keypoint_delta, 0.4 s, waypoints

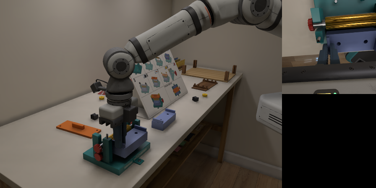R -51 350 568, 1 100 -1, 54 0 84, 5. Base. Camera 437, 1 34 94, 100 -2 0

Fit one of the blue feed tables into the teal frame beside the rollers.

R497508503502501504497501496
